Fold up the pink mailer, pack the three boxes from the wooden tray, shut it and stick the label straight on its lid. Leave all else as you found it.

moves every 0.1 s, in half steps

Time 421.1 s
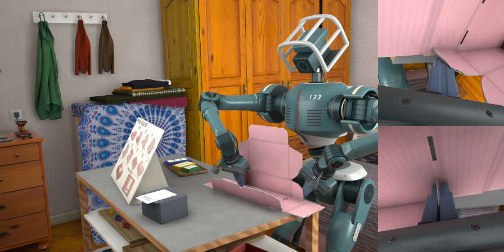C510 R547628617531590530431500572002e519549669 L593625573476578558439441553000e677553525

L437500487496510449500
L438502497480518444500
L439504511465522451500
L442506524457524460500
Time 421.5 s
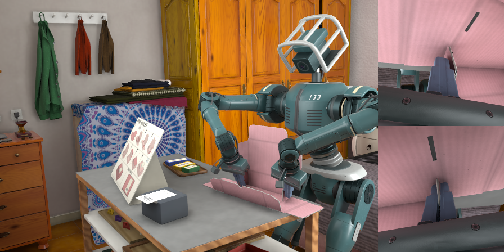C510 R547628617531590529431500572002e519549669 L579625574515589544431478569000e641546526

L454506538463520471500
L465506549473514480500
L486506553485508489500
L505504550
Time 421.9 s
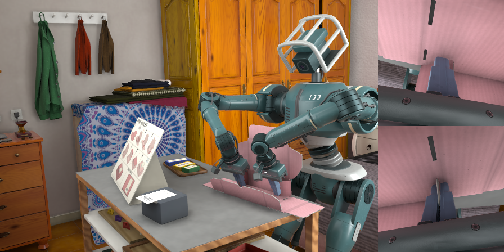C510 R547628617531590530431500572002e519549669 L574626585531591526436499577000e617542537

L515502540500502500500
L514502527
L509502514
hold
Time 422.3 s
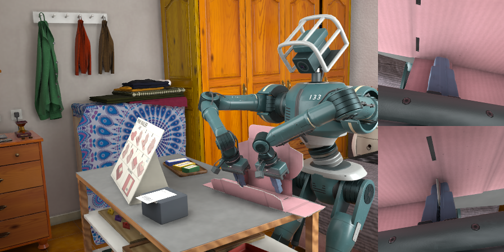C510 R547628617531590530430500572002e519549669 L577626590531591526436499577000e616541538

hold
hold
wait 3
L499502498
hold
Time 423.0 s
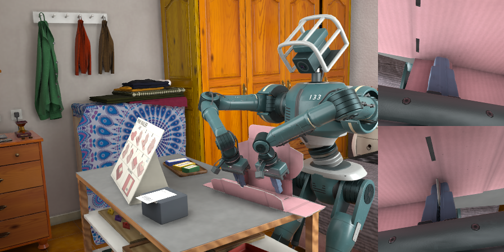C510 R547628617531590530430500572002e519549669 L577627590531591526436499577000e616541538

hold
hold
L495486497
L490468488500498500500
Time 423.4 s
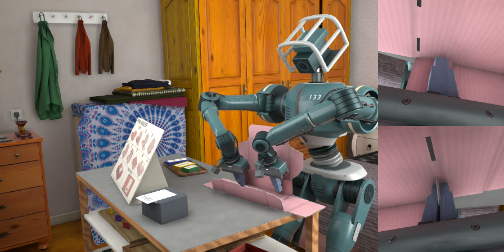C510 R547628617531590530430500572002e519549669 L576624589531591526436499577000e616541538

L480446470
L471434449498498501500e519466498
L465444423e519476495
L464462400498500501500e518494490
